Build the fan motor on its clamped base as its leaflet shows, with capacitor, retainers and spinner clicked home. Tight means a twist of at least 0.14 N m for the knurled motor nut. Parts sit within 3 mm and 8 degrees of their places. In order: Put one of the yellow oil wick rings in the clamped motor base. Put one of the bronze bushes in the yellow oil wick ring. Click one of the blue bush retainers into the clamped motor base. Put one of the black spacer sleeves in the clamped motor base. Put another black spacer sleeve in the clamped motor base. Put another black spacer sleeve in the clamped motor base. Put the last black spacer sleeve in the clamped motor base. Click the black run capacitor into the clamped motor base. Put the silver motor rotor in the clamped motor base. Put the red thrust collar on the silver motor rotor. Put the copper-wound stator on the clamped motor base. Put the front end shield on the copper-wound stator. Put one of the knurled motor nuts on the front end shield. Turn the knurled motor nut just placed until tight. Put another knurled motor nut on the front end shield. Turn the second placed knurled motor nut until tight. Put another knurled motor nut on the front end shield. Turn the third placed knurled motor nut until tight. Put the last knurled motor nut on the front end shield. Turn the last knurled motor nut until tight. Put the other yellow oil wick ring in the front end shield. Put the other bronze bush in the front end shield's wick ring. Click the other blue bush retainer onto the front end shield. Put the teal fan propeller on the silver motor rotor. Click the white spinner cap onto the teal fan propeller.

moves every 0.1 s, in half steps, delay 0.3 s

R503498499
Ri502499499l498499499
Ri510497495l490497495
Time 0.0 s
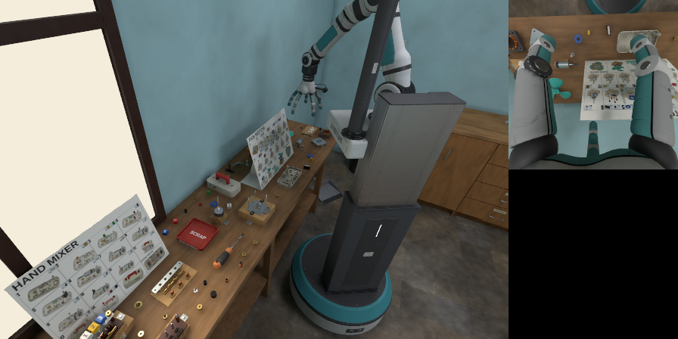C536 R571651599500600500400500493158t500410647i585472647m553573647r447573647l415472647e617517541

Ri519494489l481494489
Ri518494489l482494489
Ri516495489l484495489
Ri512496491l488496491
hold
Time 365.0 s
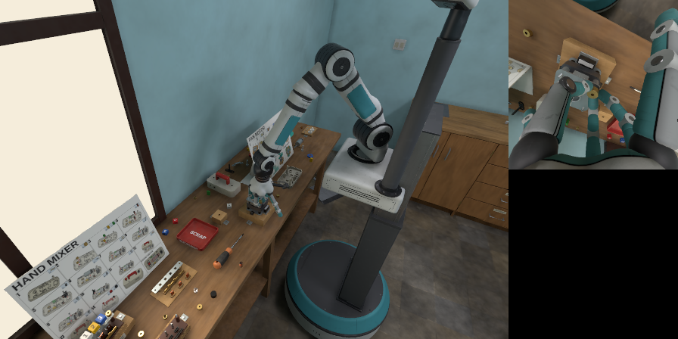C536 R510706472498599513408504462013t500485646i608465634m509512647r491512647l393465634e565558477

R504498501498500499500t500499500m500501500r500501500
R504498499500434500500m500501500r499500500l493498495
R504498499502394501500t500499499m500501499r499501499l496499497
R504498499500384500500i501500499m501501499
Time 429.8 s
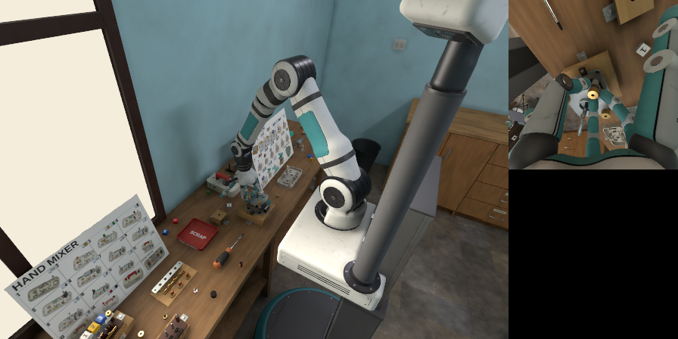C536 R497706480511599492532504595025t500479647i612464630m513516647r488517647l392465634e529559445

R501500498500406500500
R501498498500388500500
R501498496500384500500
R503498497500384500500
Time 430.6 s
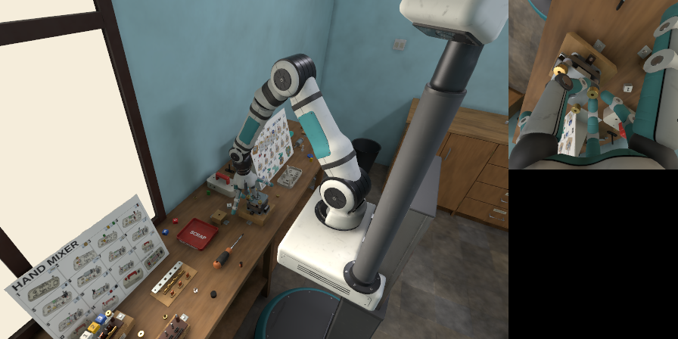C536 R497706480512599507426504567025t500480647i613463629m512517647r488516647l387463629e529557441

R499498502500546500500t500500499m496496499r504495499
R499498502500594500500m496495500r500499499
R501498503500612500500t500507496m498498498r502496497l501500500
R504500501500616500500t500512495i497501502m498496497r503492496l505501504
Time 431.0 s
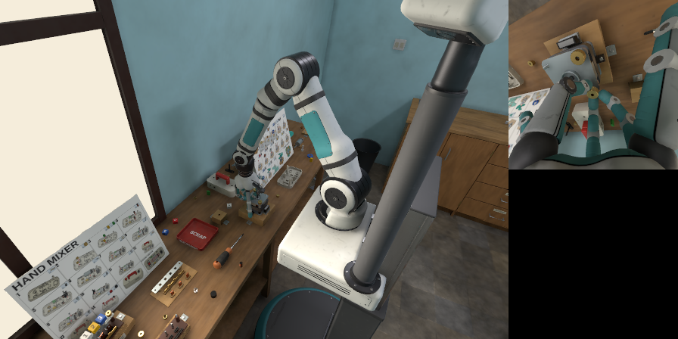C536 R497706480508599511404505529016t500484648i613463629m510513647r491513648l387463629e530555439

R504500501499614502500t500515493i494502505m496494495r505489494l506502505
R504498501499614502500t500513494i494502505m495493495r505488494l506502505
R503498503500612500500t500510495i496502504m495494496r504489494
R502498501500582500500t500504498i500501500m498498498r502495498l500500499
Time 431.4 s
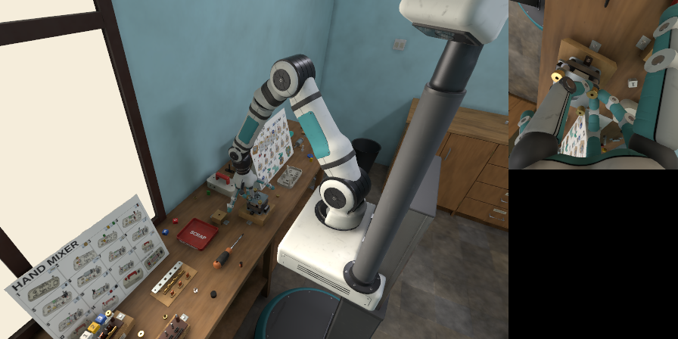C536 R497706480514599502458504591014t500485647i611464631m509511647r492514647l390464631e528558441

R502498501500540500500t500499500i503499497m500501500r499500500l497499497
R503498499500478500500r499500500
R501500496500418500500t500499500m500501500r499500500l497499498
R501500496500390500500m501501500r499501500
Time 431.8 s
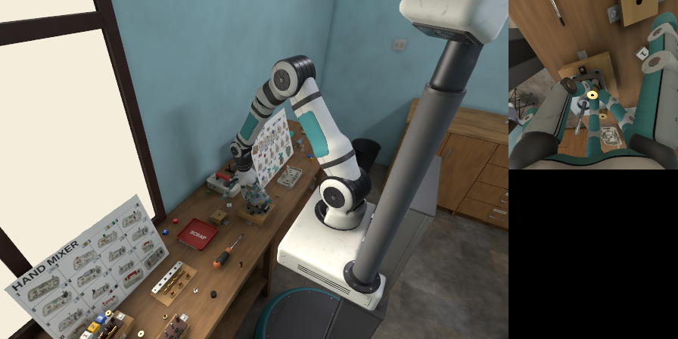C536 R497706480511599492527504596014t500486647i607466635m509512647r493514648l394465634e529559444

R501498498500384500500t500498499m502501499r499502499
R503498497500384500500t500495499i501500499m504503499r497504499l499500500
R503498497500386500500t500502499i503499498m499499500r501496499l497499498
R503498499500388500500t500505500m497497501r502494500
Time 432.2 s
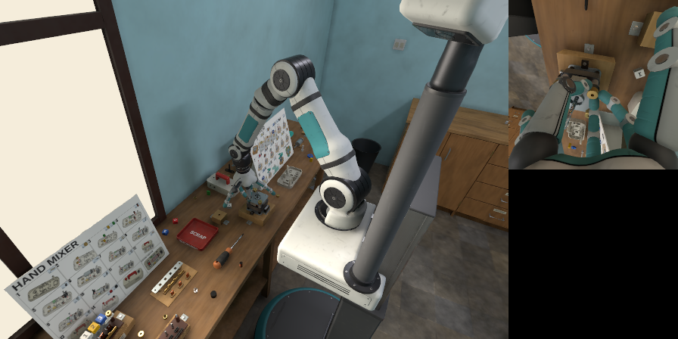C536 R497706480514599500466504594018t500484647i610464632m510514647r491515648l390464631e528558443

R503498499500394500500t500505500m497497500r502495499
R503498499500450500500t500499500m496496500r503495500
R502498501500532500500t500499499m496495499r501499499
R499500502500588500500t500504498m498498498r503497497
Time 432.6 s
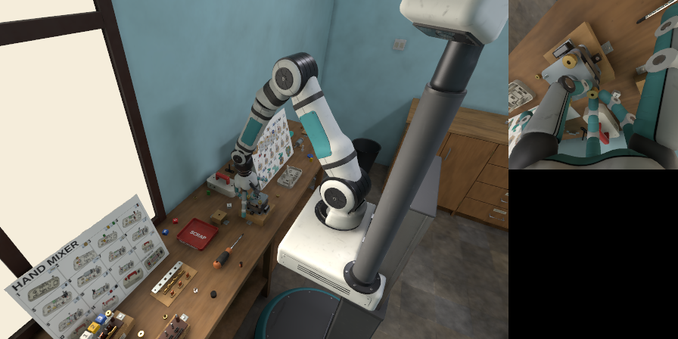C536 R497706480509599511406505534016t500484647i613463629m510513647r491513647l387463629e529556439

R501500503500608500500t500509496i498501502m496496496r505494495l502501502
R503498503500614500500t500513494i494502505m494494494r507491494l506502505
R503498503500614500500i493502506m493493495l507503506
R501498503500614500500i494502505l506502505
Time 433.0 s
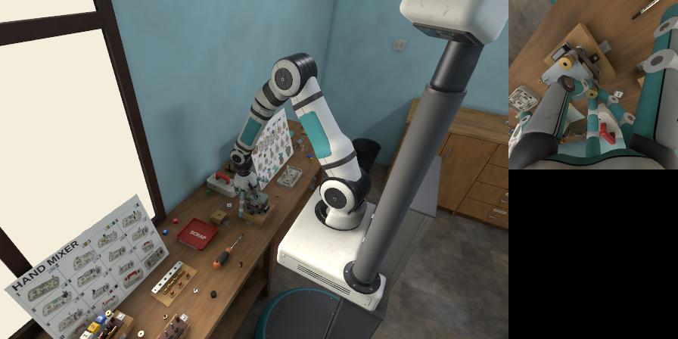C536 R496706480512599508421505561014t500484647i613463629m509511647r491512647l387463629e529556440

R502498501500614500500i494502504r505491495l506502504
R504498501500590500500t500505498i499500501m497497498r503495498l501500501
R502498501500552500500t500499500i503499497m501500500r501500500l497499498
R503498499499492502500r500500499
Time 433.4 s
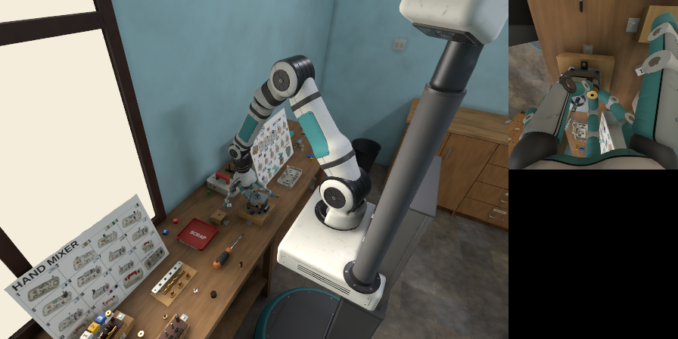C536 R497706480514599496497505600013t500486646i606466635m509511647r491512647l394466635e528559443

R501498498501428503500t500499499m500500499r500500499
R501498496502392501500m500501499r499501499
R501498496500384500500t500498500m501501500l499500499
R503500497500384500500t500496500m503504500r498503500
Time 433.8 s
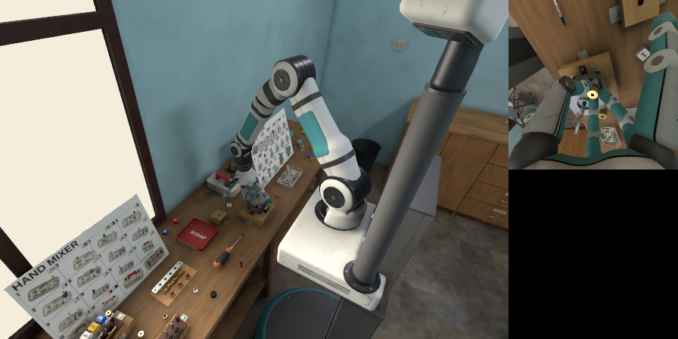C536 R497706480512599494514505599016t500484647i606465634m510512647r491513647l393465634e529559445

R503500499500384500500t500498500i504499497m501502500r500501500l496499496
R503498497500388500500t500504500i505498496m497497500r503496500l494498494
R503498499502392501500t500504500m497497500
R503498499502434501500t500504500m496496500r503495499
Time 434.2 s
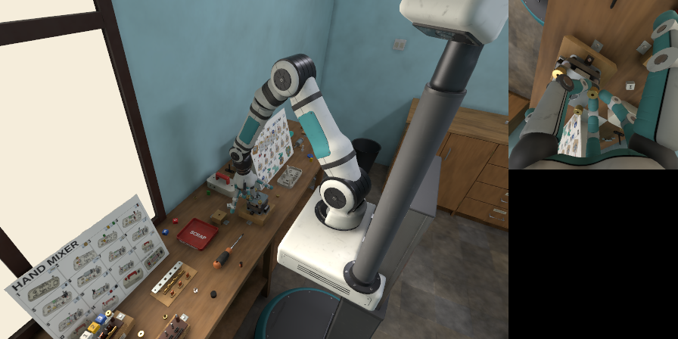C536 R497706480512599506432504573021t500481646i608465633m512514646r489515647l394466635e529557441

R502498501500516500500t500499500m496496500r500499499
R501498503500580500500t500504498m498498498r503497498l496498496
R501498503500606500500t500508496i496502504m496495496r505493496l498499498
R502500501500614500500t500512493i494502505m494493493r507491494l502500502
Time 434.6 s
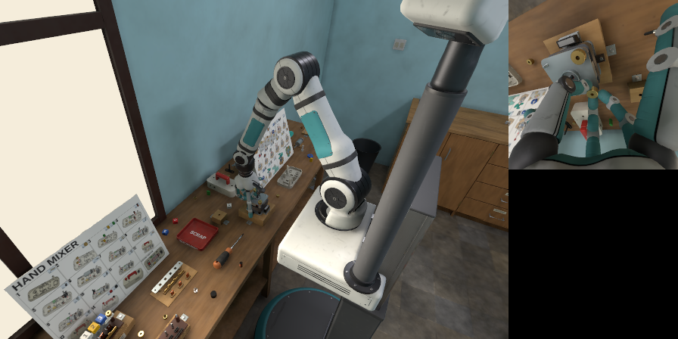C536 R497706480507599512403504524015t500484647i612463629m509512647r491512648l392465633e530555439

R502498501500614500500t500511494i494502505l505502504
R501498503500614500500i494502505m494493495l505502504
R502498501499614502500i494502505l505502504
R502496501499596502500t500505497i498501502m496496497r503495497l501500501
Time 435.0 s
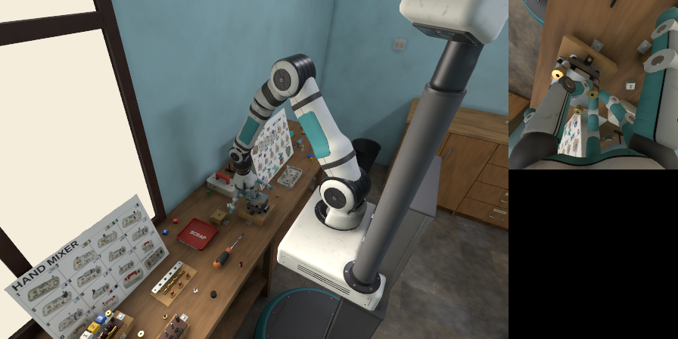C536 R497706480514599503450504587013t500485646i608465633m509511646r492512647l393465635e528557441

R502498501500560500500t500501500i502499498m500499500r500499500l498499498
R502498501500506500500t500499500i504499497m500500499r499500500
R501498498500440500500t500499500m500501500
R501498496500398500500t500499499m500501499r500501499
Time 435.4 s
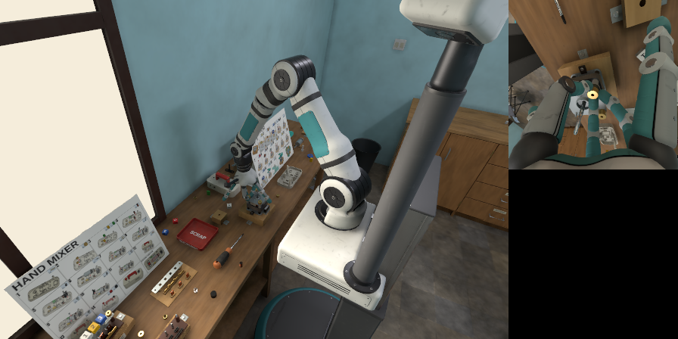C536 R497706480512599493525504597014t500485646i603466637m509512646r492512647l397467638e529559444

R501498496500384500500m501501500r500501500
R501498496500384500500t500497500i500500499m502502500r499503500
R503498499500384500500m502502500
R503498497500386500500t500502501i506498494m498498501r502496500l488496490
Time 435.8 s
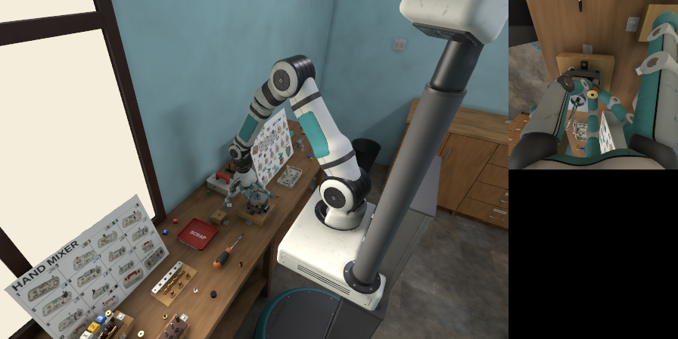C536 R497706480514599499475504597017t500483646i607465634m510513646r490514647l399467639e528558443

R503498497500388500500r503495499
R503500499500422500500t500505500m497497500r504494499
R502500501500504500500t500501500m496495499r501499499
R501498503500574500500m496495499
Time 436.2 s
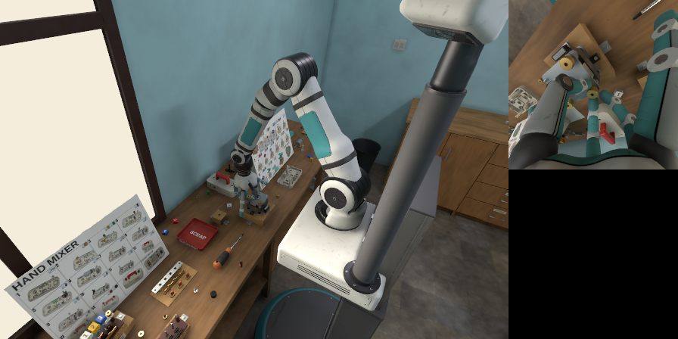C536 R497706480509599510409504542019t500482647i610464632m511514647r490514648l394465636e529556439

R501498503500606500500t500505498i500500501m497497498r503496498
R501500503500614500500t500510495i498501502m495495496r505492496l503501502
R503500503500614500500t500513493i494502505m493493494r506489494l506502506
R504498501500614500500i494502505
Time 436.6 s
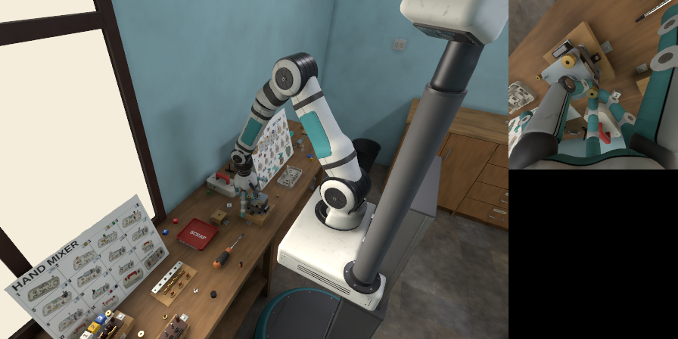C536 R496706480511599509416504555016t500483648i613463629m509511648r491513647l387463629e529556439

R504498501499614502500i494502505l506502505
R504498501499600502500t500507497i498501502m496496497r502493497l502501502
R504498499500564500500t500501500i502499498m499499500r500499500l498499498
R503498499500530500500t500499500i504499497m501500500r499500500
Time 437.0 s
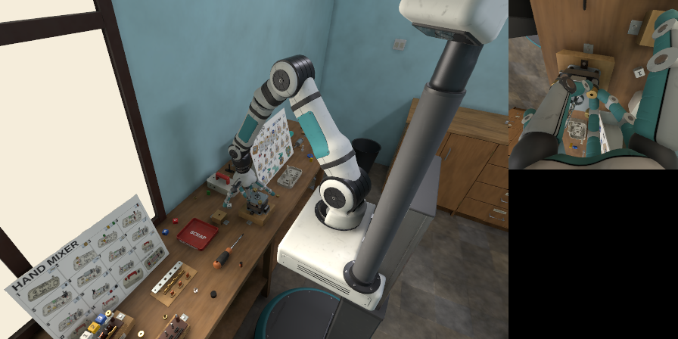C536 R496706480514599498490504599013t500485647i608465633m508510647r493513647l393465634e528558443

R503498497498510499500r499500500l497499497
Rt500499499m500501499r499500499l499500499
R503500499500500500500t500498500m500501499r499500499
Rt500496500m501503499r497502499
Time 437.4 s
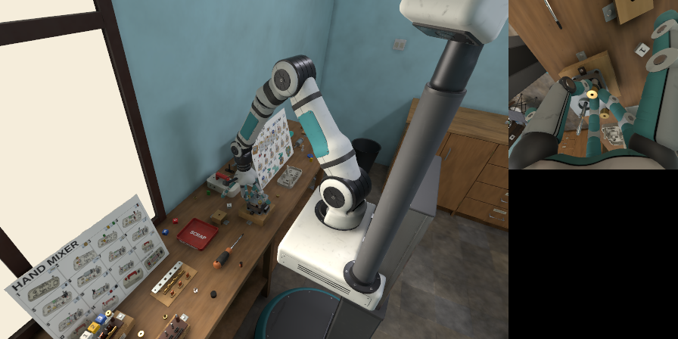C536 R497706480511599492532504595016t500484647i609465632m510511648r492514648l394465635e529559445

Rt500494500i501499499m503507499r494505499l494498495
Rt500496500i502499498r495504500l493498494
Ri502499498m502504500r497502500l493498494
R500498500500478500500t500501500i502499498m500500501r500499500
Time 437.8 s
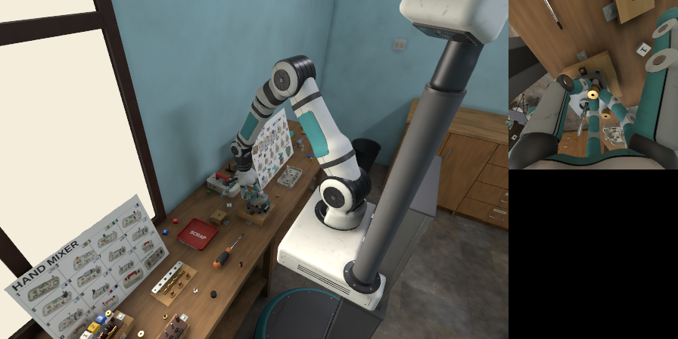C536 R497706480511599492532504595021t500481647i610465632m511513647r490516647l396466637e529559445

R501498498500430500500t500502500r501498500l496499496
R501498498499396502500m499498500
R501498498499386502500
R503498497502384501500l496499496
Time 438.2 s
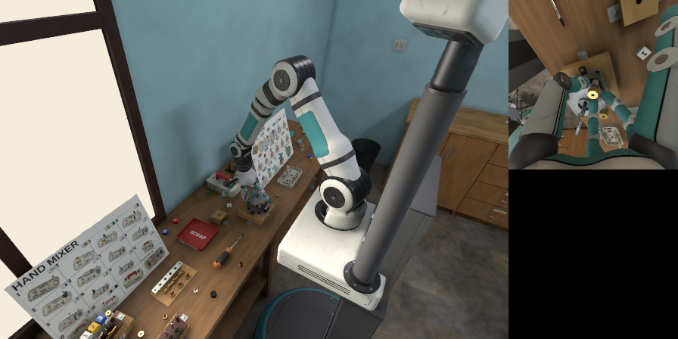C536 R497706480512599493518504598028t500478647i612464630m513518647r487518647l390464631e529559445

R503500497502384501500l496499496
R503498497500388500500t500503500m498498500r502497500l497499497
R503498499500392500500t500505500m497496500r503496500
R503498499500420500500t500505500m497496500r503496500
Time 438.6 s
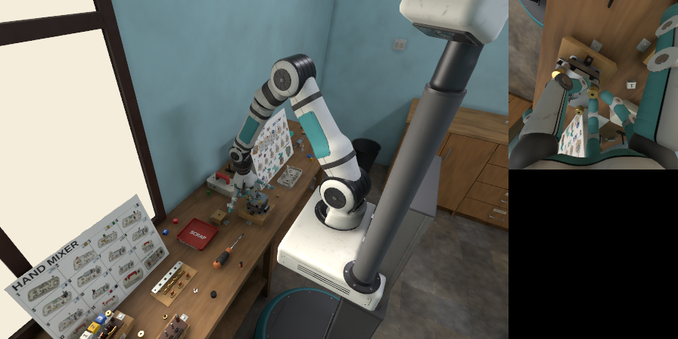C536 R497706480512599505435504576025t500480647i612463629m513517647r488517647l390465632e529557441

R502498501500498500500t500505500m497496500r503495500
R501498503500570500500t500500499m497496500r503495500
R501500503500604500500t500499499m497496500r500499499
R501500503500614500500t500504498m499499499r502497498
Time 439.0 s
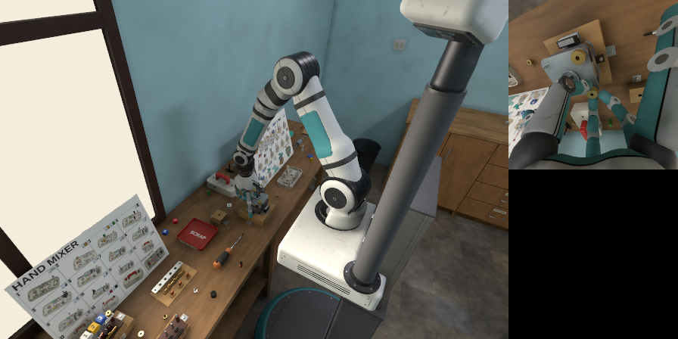C536 R497706479507599512402504521017t500484647i612463629m510513647r490514647l390465632e530555439

R502500501500614500500t500509497i498501502m496497497r503495497l498499498
R504498501500614500500t500513495i494502505m494494495r506492495l502500501
R504498501500614500500t500513494m493492494r507489494l505501504
R503500503500602500500t500507496i498501502m495494496r504493496l503501502
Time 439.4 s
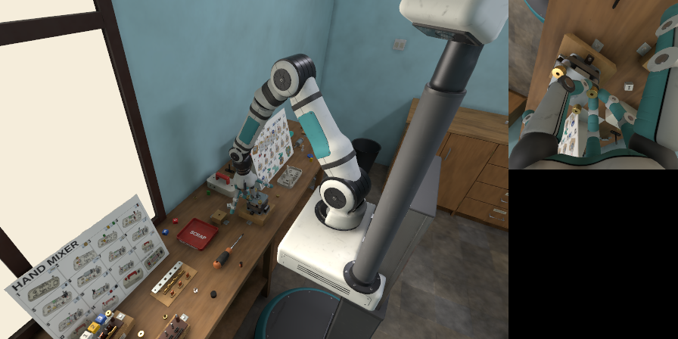C536 R496706480513599504447504584015t500484647i612463629m509511647r491513647l390464632e529557441

R504498501500568500500t500501499i503499498m499499499r501498499l497499497
R502498501499518502500t500499500i504499496m500501500r499501500l494498495
R501498498499452502500t500499500m500501500
R501498496500404500500t500499500i501499498m500501500r499501500
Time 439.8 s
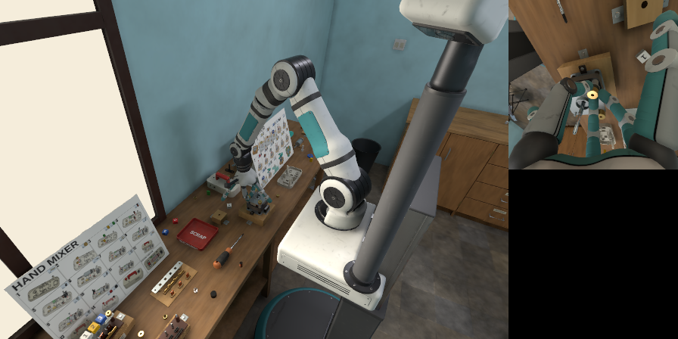C536 R497706480512599493523504597014t500485647i608465633m509511647r492513647l397466638e529559444

R501500496500386500500t500498500i504499496m501501500r499501500
R501500496500384500500t500496500i504499496m503503500r498503500
R503498499500384500500t500495499m503504499r498503499l497499497
R503498499502386501500t500505499m497497499r503495499l495499496
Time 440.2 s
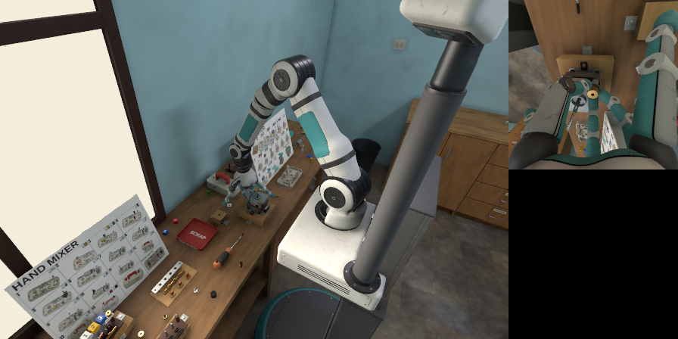C536 R497706480513599498480504598018t500483647i608465633m510513647r490514648l392465634e529558443

R503498499502390501500t500506500
R505498498500408500500t500505500
R502498501500482500500t500499499m497496500r501499499
R499498502500560500500t500504497m498498498r504497497
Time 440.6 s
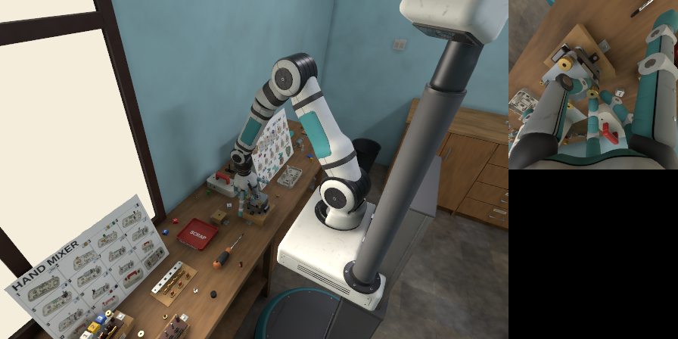C536 R497706480509599510411504546019t500483647i608465633m511514647r490514647l390464632e529556440

R499500502500600500500t500509496i502499498m496495496r505494496l503501502
R502498501500612500500t500514493i499500501m494493494r506491494l506502505
R503498503500614500500i496501503r505490495l506502505
R503498503500614500500t500511494i495502504r504489494l506502505
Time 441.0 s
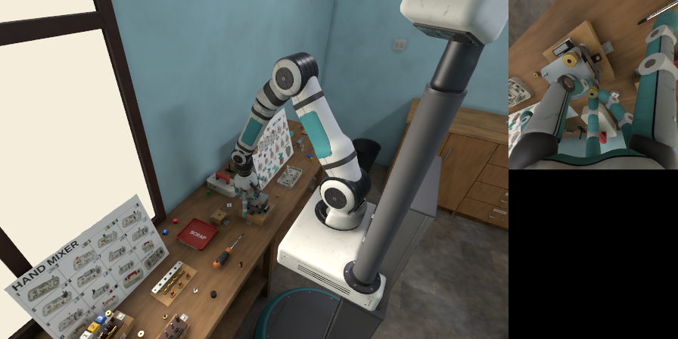C536 R496706480510599509413504550015t500483647i608465633m509511647r492512647l388464630e529556439

R502498501500614500500i495502504l506502505
R504498501499608502500t500508496m496495497r502491496l504501503
R504498501499576502500t500503499i500500499m499498499r501497499l499500499
R503498499t500499500i503499498m501500500r500501500l496499497
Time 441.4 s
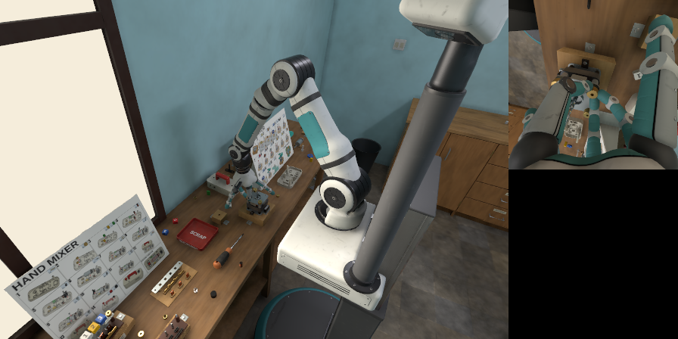C536 R496706480514599498483504599013t500485646i604466637m508511646r493513647l395466635e528558442

R501498496500464500500
R501498496500410500500t500499499m500501499r499500499
R501498496500388500500m500500499r499500499
R501500496500384500500t500497499m502501499r498502499
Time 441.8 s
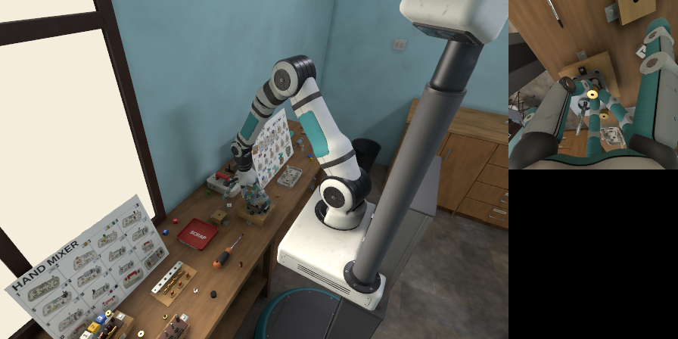C536 R497706480511599493524504597016t500484647i604467637m510512647r493514647l394466635e529559445

R503500499500384500500t500496500m503503500r498503500
R503498499500386500500t500501501i507497493m500500501r498499500l494498495
R503498499502388501500t500504501m498498501r498499500
R503498497502398501500
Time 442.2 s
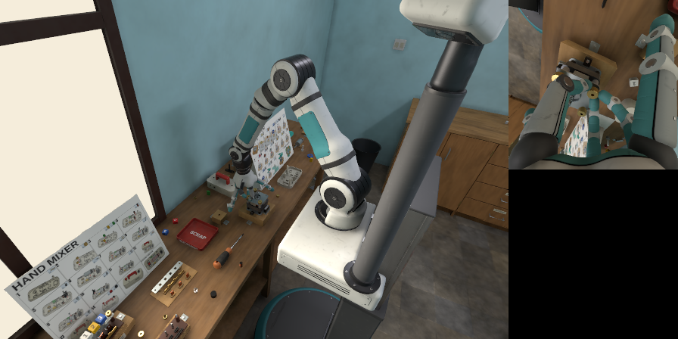C536 R497706480513599504443505582019t500482646i605466636m511513646r491516646l393466634e528558442

R503498499500470500500t500506500m496496500
R501498503500552500500t500501499i502500499m496496500
R499500502500596500500t500502499m499499499
R499498502500612500500t500506496i498501502m497496496r502497498l501500500
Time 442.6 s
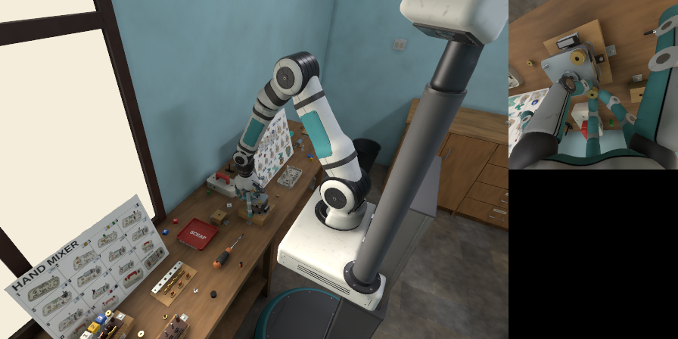C536 R497706479507599512402504520018t500484647i612463630m510512647r489515646l388464630e530555439

R501498503500616500500t500511495i495501504m494494495r505494497l504501503
R502498505500614500500t500513493i494502505m493493494r506492495l506502505
R502498505499614502500i494502505l506502505
R503498503499610502500t500509495m494494496r503495497l504501503
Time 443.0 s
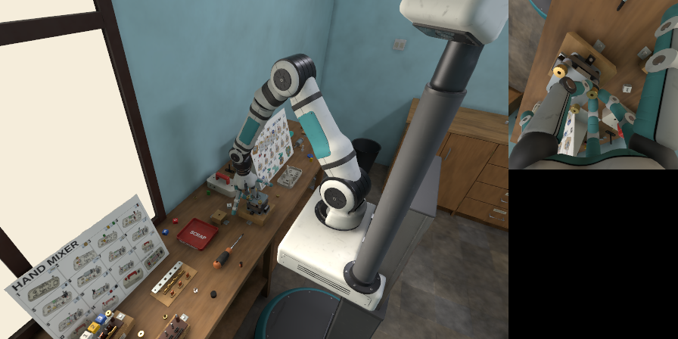C536 R497706479513599505441504581015t500485647i612464630m510511647r490514646l389464631e528557440

R504498501500578500500t500503498i500499500m498498499r501498499l499500499
R504498501500536500500t500499500i504499497m500500501r500501500l496499497
R503498499500474500500m500501500
R503498499500414500500t500499500m500501500r499501500
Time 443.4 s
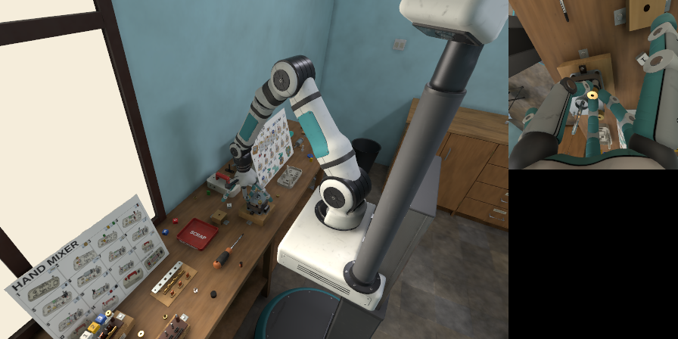C536 R496706480512599493520504598014t500486647i606466635m509511646r490513645l395466635e529559444

R501498496500388500500r499501500
R501498496500384500500t500498499m502502499r498503500
R503498497500384500500t500497499m502503499
R503498499500384500500t500502500i503499497m499500500r500500501l497498497
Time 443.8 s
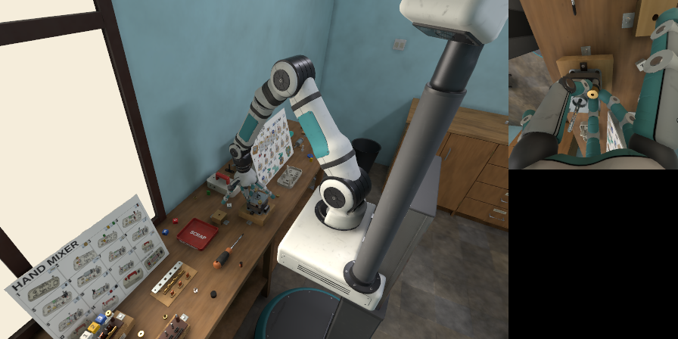C536 R497706480514599498486504599017t500484647i609465632m510513647r490514646l390465632e529559444

R503498499500388500500t500504500m500501500r501498501
R505500498500396500500t500505500m500501500
R503498499500462500500t500500499r503496500
R499498502500546500500r503496500
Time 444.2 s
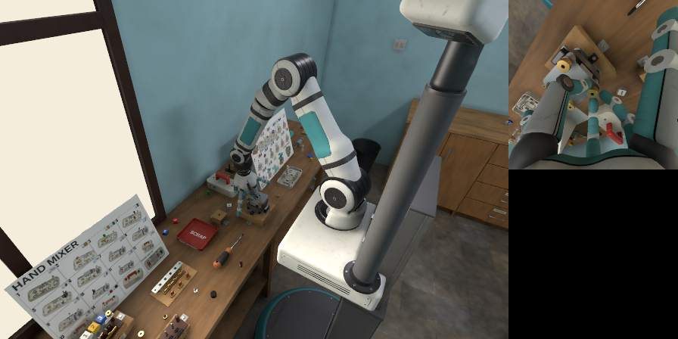C536 R497706480510599509414504551021t500483647i611464631m511514647r488516646l389464631e529557440

R499500504500594500500r503496500
R501498503500610500500t500501500r500499500
R502498501500614500500t500506497i499500501m497497498r501497497l501501501
R504500501500614500500t500510495i494502505m495494496r503493495l506502505
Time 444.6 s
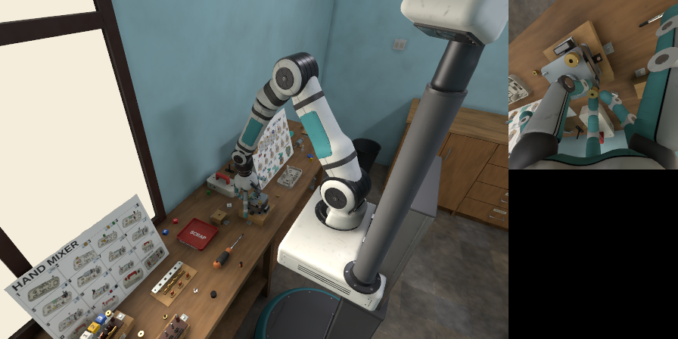C536 R497706480510599510411504546019t500483647i612464629m511515646r491513647l388463629e529556439

R501498503500614500500t500511494m495493495r505491494
R501498503500612500500t500508496m497495497r504492496
R502498501500582500500t500503499i501499499m499499500r502497499l499500499
R502496501499544502500t500499500i504498496m501501501r500501500l496499497
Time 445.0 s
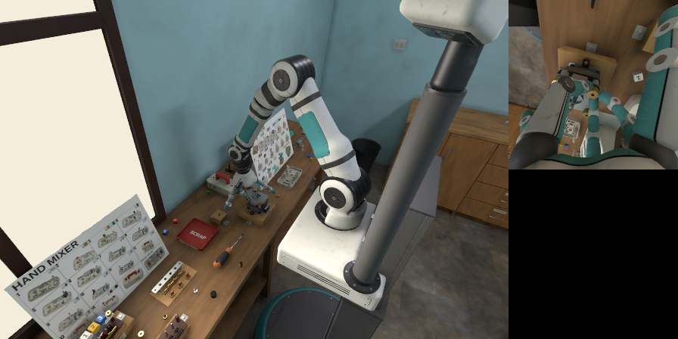C536 R497706480514599499479504598015t500485646i609465632m509513645r492513646l391464632e528558442

R502498501499520502500t500499500m501501500
Rt500499500m501501500r499501500
Rt500499500m501502500r499501500
Rt500497500i501500500m502503500r498502500
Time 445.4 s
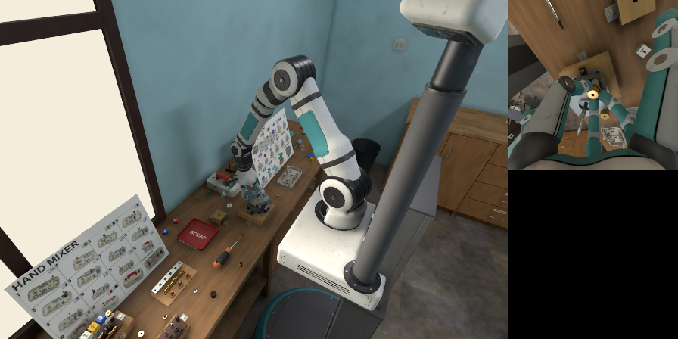C536 R497706480511599491531505595017t500484646i609464632m510513645r492514647l390464632e529559445

Rt500497500
Rt500497500m501502501r497503500l500500499
R503498499502492501500t500499500i500501500m500500501r498501500l499500499
R503498499502450501500i500500499
R501498498500406500500
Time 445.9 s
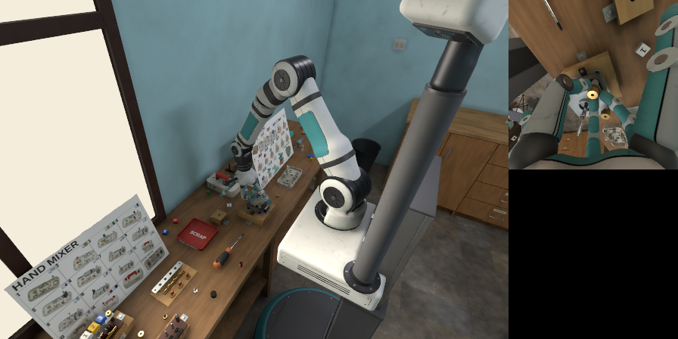C536 R497706480511599491532505595022t500481646i612463629m512516645r490516647l389464631e529559445

R501498496500388500500i504498496
R501498496500384500500t500499500i504499496
R503500497500384500500
R503500497500386500500t500501500i501500499r501499500
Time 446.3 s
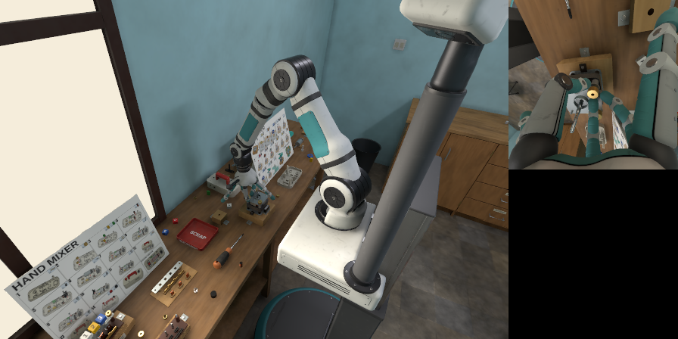C536 R497706480513599496495504600024t500480646i609465633m512516646r488517647l388464630e529559443

R503498499502390501500t500504500m498497500r503496500
R504498499502398501500
R503498499500464500500t500504501r503496500
R502498501500548500500t500504501m498497501r503496500
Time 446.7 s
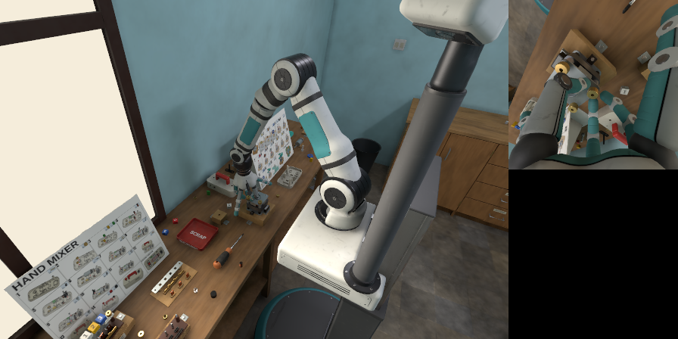C536 R497706480511599508419504558025t500480646i613464629m512516646r488517647l388464630e529557440

R499500502500596500500t500499500m498497501r503495500
R499498502500610500500t500499499m497496500r500499499
R501498503500614500500m496495500
R506500502498614499500m496495500
